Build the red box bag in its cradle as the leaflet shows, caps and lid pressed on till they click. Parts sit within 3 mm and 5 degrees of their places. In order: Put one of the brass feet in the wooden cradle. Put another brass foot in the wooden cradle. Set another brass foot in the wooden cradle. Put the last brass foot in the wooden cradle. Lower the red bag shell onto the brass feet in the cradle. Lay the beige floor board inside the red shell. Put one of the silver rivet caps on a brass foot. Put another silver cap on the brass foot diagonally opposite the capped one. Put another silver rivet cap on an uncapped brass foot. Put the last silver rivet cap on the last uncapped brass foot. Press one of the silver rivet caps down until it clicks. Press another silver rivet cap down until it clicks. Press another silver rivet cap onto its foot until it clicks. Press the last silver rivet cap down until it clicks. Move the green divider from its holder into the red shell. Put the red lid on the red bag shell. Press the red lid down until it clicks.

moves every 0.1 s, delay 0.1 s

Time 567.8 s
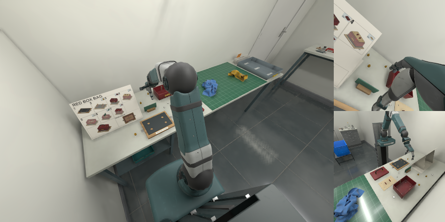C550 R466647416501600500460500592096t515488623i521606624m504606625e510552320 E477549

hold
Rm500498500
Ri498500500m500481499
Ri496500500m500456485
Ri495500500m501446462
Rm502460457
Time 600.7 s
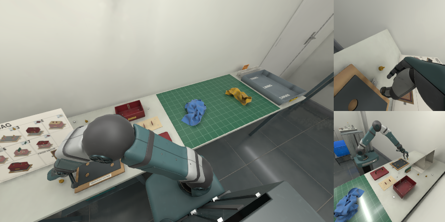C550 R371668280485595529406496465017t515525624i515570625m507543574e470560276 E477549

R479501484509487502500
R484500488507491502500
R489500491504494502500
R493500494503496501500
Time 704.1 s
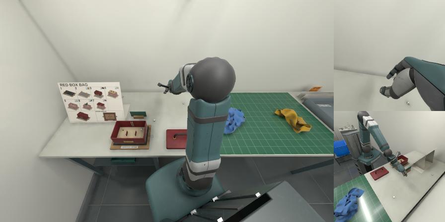C550 R497636412459586529532484593016t516525625i515569626m506544574e524541302 E477549

R500500500
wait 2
R497501501
R482506508500498502500
R465512515500497505500
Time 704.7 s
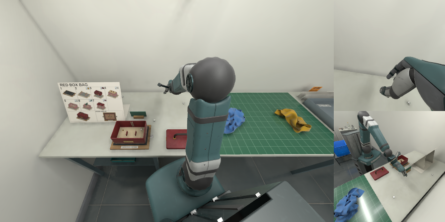C550 R497636412459586529532484593016t516525625i516569626m506544574e524541302 E477549

R456516519501497506500
R455516519501497506500
R454516519500497507500
R454516519500497507500
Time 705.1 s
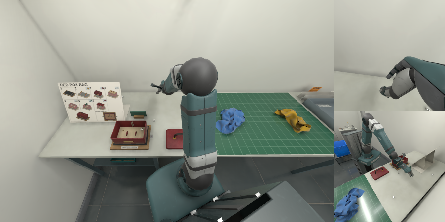C550 R480642419451583527529486595016t516525625i515569626m506544574e519546313 E477549

R454516519500497507500
R454515519500498507500
R454515519500498507500
R454516519500498506500
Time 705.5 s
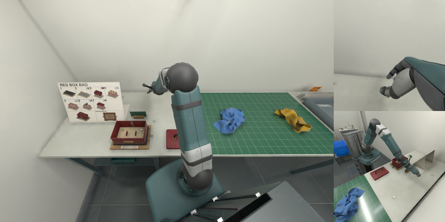C550 R461648427443578524527489596016t516525625i516569626m506544574e510555323 E477549

R454516518500498506500
R455516518500499507500
R455515519500499507500
R455516519499499507500
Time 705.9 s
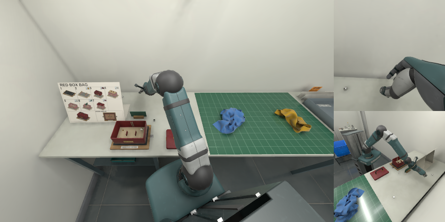C550 R441655434435573522525493597016t516525625i516569626m506544574e501566332 E477549

R456516516499498506500
R457516513500498504500
R458516509500497503500
R461516506500497502500
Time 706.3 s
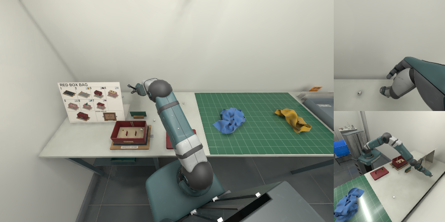C550 R422662440429568519523496597016t516525625i516569626m506544574e492580338 E477549

R466514503500497501500
R473511502501497501500
R481508500
R487506500500498500500
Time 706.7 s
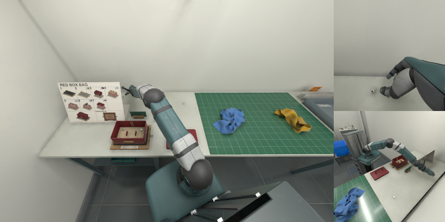C550 R408668442427567516518497598016t516525625i515569626m506544574e485593341 E477549

R492503500
R495502500
hold
hold
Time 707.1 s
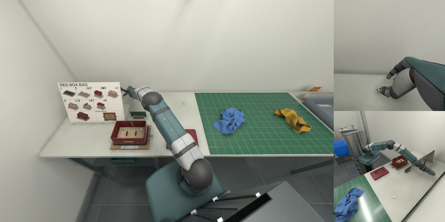C550 R404670442427567514516497599016t516525625i515569626m506544574e483597341 E477549

hold
R493508502
R486516503500499500500
R484520503500498500500
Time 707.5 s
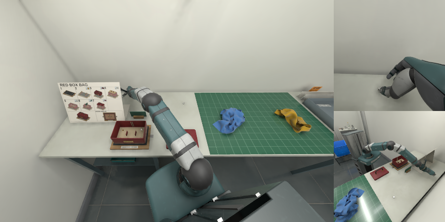C550 R401671442427567514516497599016t516525625i515569626m506544574e483598342 E477549

R487515502
R491510502
R494507501
R495506501500499500500
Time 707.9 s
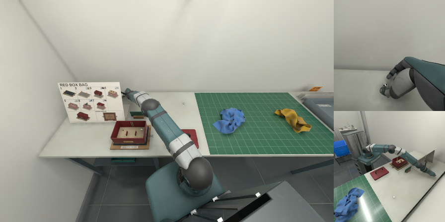C550 R396677443427567513514497599016t516525625i515569626m506544574e480609342 E477549

R495505501
R497505500
R499502500
Rt499500500
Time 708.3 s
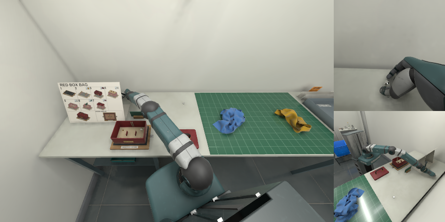C550 R395679443427567512513497599016t516525624i516569626m506544574e479613342 E477549

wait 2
R501500500
R502500500t499505500i500494500
hold
Rt499505500i500494500
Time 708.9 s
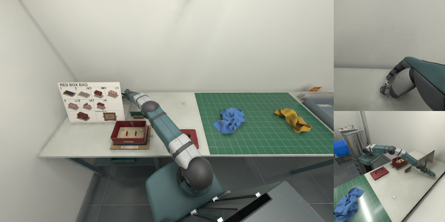C550 R395679443427567512514497599012t516528625i516566626m506544574e480613342 E477549

Rt499505500i500494500
Rt499505500i500494500
Rt499505500i501493500
Rt500503499i501496499
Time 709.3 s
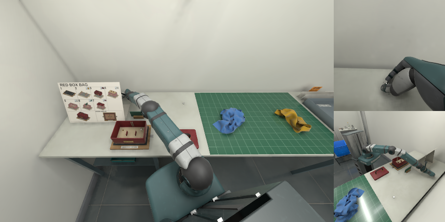C550 R395679443427567512514497599005t516532625i515560626m506544574e480612342 E477549

Rt500507497i501492497m500500498
Rt500508497m500500497
Rt500506498i501495498m500500497
Rm500500497
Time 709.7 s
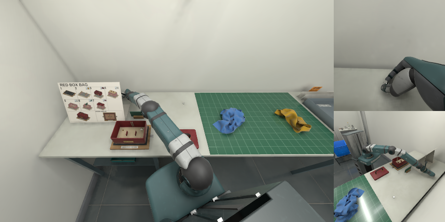C550 R395679443427567512514497599004t516532624i516558626m506544572e480612342 E477549

Rt500505499m500500497
Rm500500497
R500499500
R501494500
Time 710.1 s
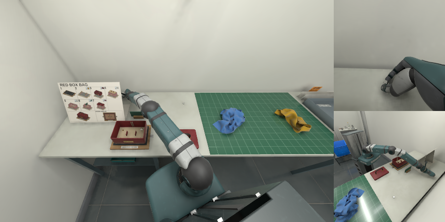C550 R395679443427567512514497599005t516532624i516559626m506544568e480613342 E477549

R503489500
R512482498500501500500
R522478496500502500500
R532475494500503500500t500506498m500500499
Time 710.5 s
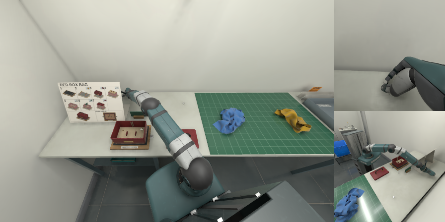C550 R399674443427567513515497599005t516532625i516559626m506544568e481607342 E477549

R539477493500504500500
R543478492500505500500t501507498
R545478491500505500500t501507498i500493498m500500499
R546479489499505499500t502508498i501492497m500500498
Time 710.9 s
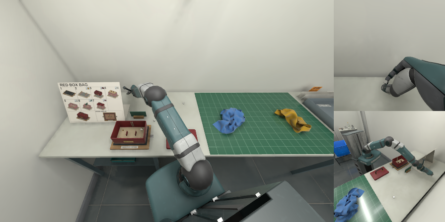C550 R415664440428567518521496598004t515532624i516559626m506544567e488587340 E477549

R546481486499505499500t501509498i501491497m500500497
R545483482499505499500t501510498i501490497
R545484480499505499500t501511497i502490497m500501498
R544484477499504499500
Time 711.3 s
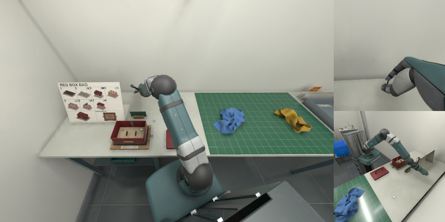C550 R434656434429567522527497596004t516533624i516559626m507544564e497571334 E477549

R543485476499504499500
R542485475499505499500
R543486476499505500500
R543486476499505499500
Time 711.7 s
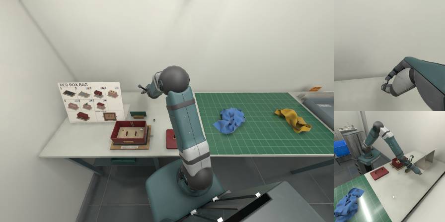C550 R453650424431568527534497594004t516533624i516559626m507545563e506558325 E477549

R543486475498505499500
R543485475498506499500
R540486477499506500500
R526491486
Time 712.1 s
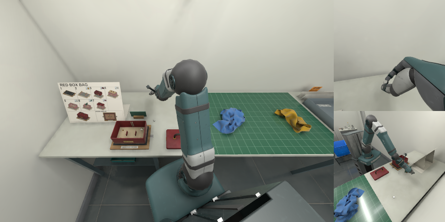C550 R471644414434569531542499591004t516533624i516559626m507545563e515548315 E477549

hold
R501501501499500499500t502508498i501491497m500500499
Rt501505499i500494498
Rt501504499i500495499m500499501
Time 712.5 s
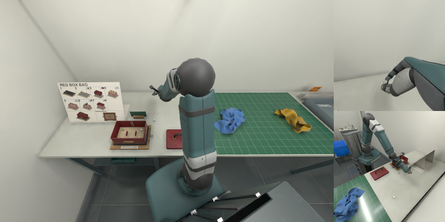C550 R476643412435569532544499590004t516533624i516559626m507545563e518545310 E477549

Rm500499503
Rm500499503 B500500504
Ri501495498 B500500512
B500500522
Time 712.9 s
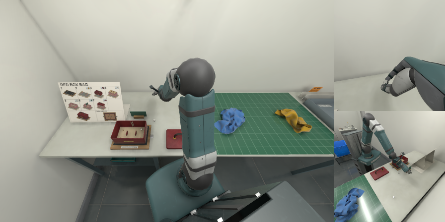C550 R476643412435569532544499590004t517532624i516559626m507544565e518545310 E477549

R499500499 B500500531
B500500540
B500500547
B500500554
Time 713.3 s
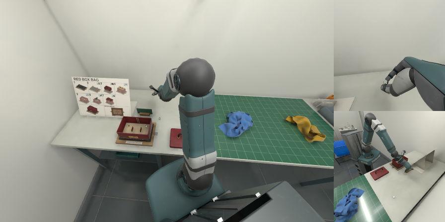C550 R475643412435569532543499590004t517532624i516559626m507544566e518545310 E477549

R499500500 B500500561
B500500568
B500500573
R500499500500500500500 B500500576
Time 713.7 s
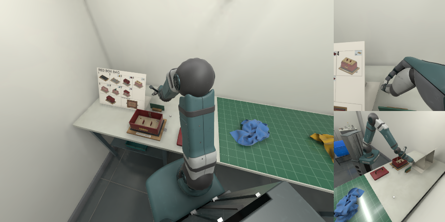C550 R475643412435569532543499590004t517532624i516559626m507544566e519545311 E477549

B500500580
R499500499 B500500583
R499500499 B500500584
B500500585
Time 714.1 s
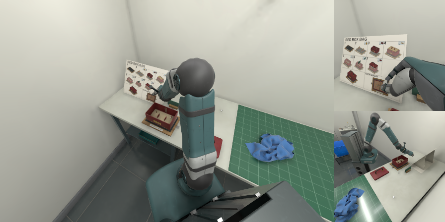C550 R475643411435569532543499590004t517532624i516559626m507544566e519545311 E477549

B500500585
B500500584
B500500581
B500500577
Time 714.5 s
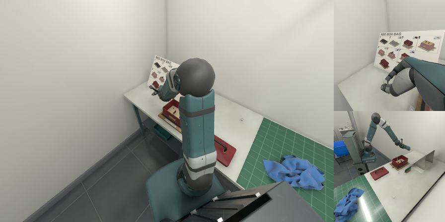C550 R475642411435569532543499590004t517532624i516559626m507544566e519545310 E477549

B500500573
R500500500 B500500569
B500500563
B500500556
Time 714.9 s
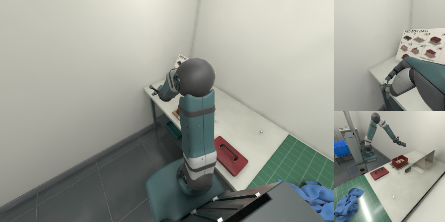C550 R475642411435569532543499590004t517532624i516559626m507544566e519545310 E477549

R501500500 B500500548
B500500541
B500500533
B500500524
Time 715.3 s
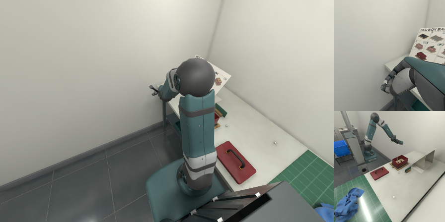C550 R475642412435569532543499590004t517532624i516559626m507544566e518545310 E477549

R500500501 B500500515
R501500501
B495500501
B486500499
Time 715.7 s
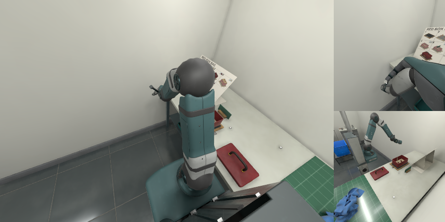C550 R476643412435569532543499590004t517532624i516559626m507544566e518545310 E477549

B475500500
B465500500
B457500500
B449500501
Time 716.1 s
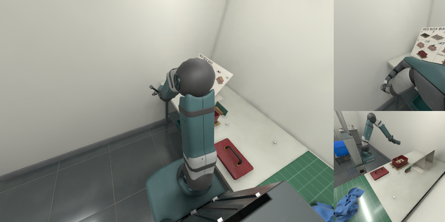C550 R476643412435569532543499590004t517532624i516559626m507544566e517545312 E477549

B442500501
B436500501
B433500501
B431500501
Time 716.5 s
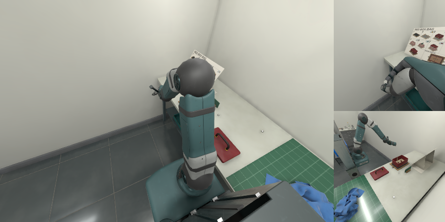C550 R475642412435569532543499590004t517532624i516559626m507544566e516545313 E477549

B430500501
B430500501
B432500501
Rt499505499m500500501 B436500501
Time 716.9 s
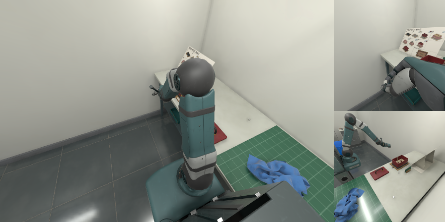C550 R475642412435569532543499590004t517532624i516559626m507544566e516545314 E477549

B442500501
B449500501
B456500501
B465500501
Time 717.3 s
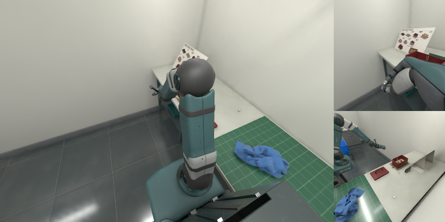C550 R475642412435569532543499590004t515532625i516559626m507544567e517545313 E477549

B475500500
B485500500
hold
hold
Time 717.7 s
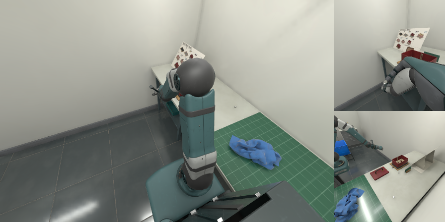C550 R475642412435569532543499590004t515532625i516559626m507544567e517545311 E477549

Rt501505499
hold
hold
R514500515500503500500
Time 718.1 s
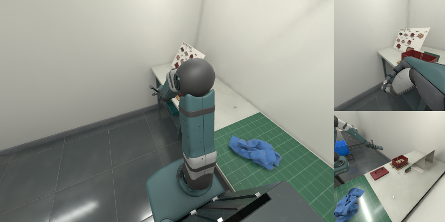C550 R475642412435569532543499590004t516532625i516559626m507544567e518545310 E477549

R529500531499507500500
R536500538498508500500
R537500537499508500500t502507498i501494498
R537500537499508499500t502508498i501493498m500500499
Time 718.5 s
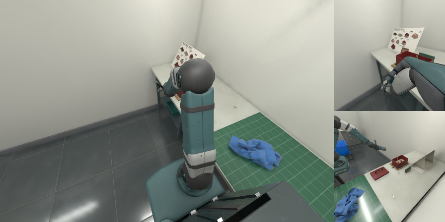C550 R486643424438570536551500586004t516532625i516559626m507544567e519547315 E477549

R538500538499507499500t501509497i501492498m500500498
R538500538499507500500t501509497i501491497m500500497
R537500537499507500500t501510497i502490497m500501498
R537499537499507500500i502489496m500501498
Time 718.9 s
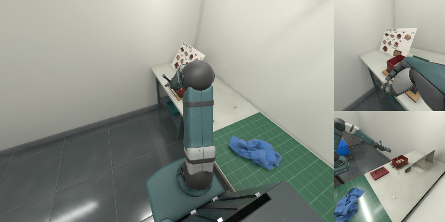C550 R499643438442571541559501581004t517533624i516559626m507544565e523553324 E477549

R538499537500506500500
R538500537500506500500
R538501537499506500500
R538502537499506500500
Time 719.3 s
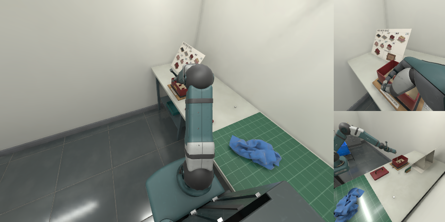C550 R516643456447572545567503574004t517533624i516559625m507545563e527560333 E477549

R536505536499505500500
R529510529500504500500
R521514520500503500500
R512516510
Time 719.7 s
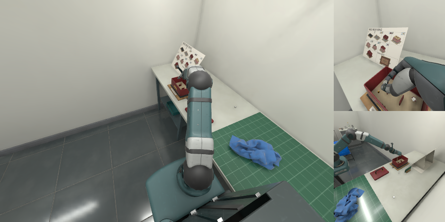C550 R527645469450572547571504570004t517533624i516559625m507545563e532571342 E477549

R506517503t500507498i500493498
R502515500t500504499i500496499m500500501
R500513500m500499502
R500509500m500499503
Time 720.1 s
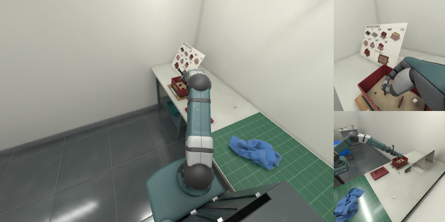C550 R530652472451572548572504569005t516533624i516559626m507545563e533576346 E477549

R500505500
R500503499
hold
hold
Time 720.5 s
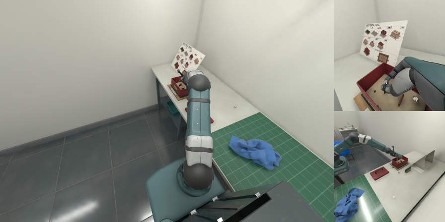C550 R530655472451572548572504569004t516532624i516559626m507544566e533577347 E477549

hold
hold
R495508507500499500500
R489516514500498500500
R485521517500498500500
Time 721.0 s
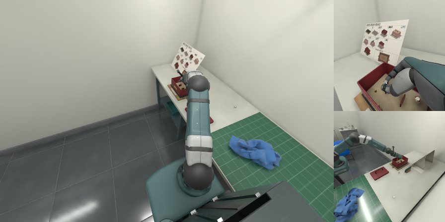C550 R529657474450573548572504569004t516532624i516559626m507544566e533579348 E477549

R485519516500498500500
R486519515501498500500
R487519514501498500500
R492515509
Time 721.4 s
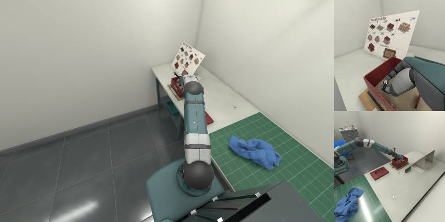C550 R523665480449572546570504572004t516532624i516559626m507544566e531590353 E477549

R497511504
R500507501500500500500
R500506500
R500504500
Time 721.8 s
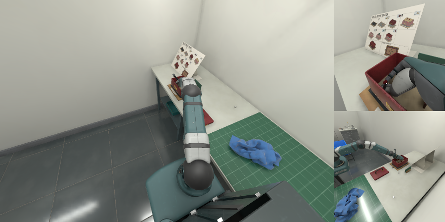C550 R521670482448572546569504572004t516532624i516559626m507544566e530596355 E477549

R500503500
R500502500
hold
hold
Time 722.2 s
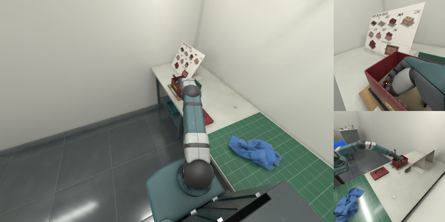C550 R521671482448572546569504572004t516532624i516559626m507544566e530597355 E477549

Rt500504499i501496499m500500501
Rt500501500i500499500m500500501
Rt500499500i500501500m500500499
Rt500497500i499503500m500500499
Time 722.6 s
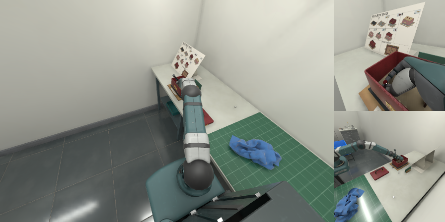C550 R521671482448572546569504572005t516532625i516560626m507544567e530597355 E477549

Rt500495500i499505500
hold
Rt500499500i500503500m500500502
Rt499501500m500501504
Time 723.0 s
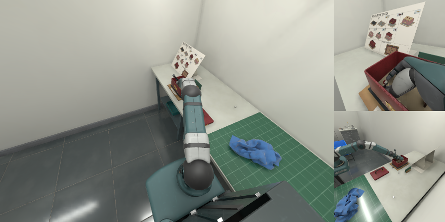C550 R521671482448572546569504572012t516527625i515565626m507544566e530597355 E477549

R500499500m499500504
R500492499m499501504
R503483497m500500502
R511476488500501500500m500500502
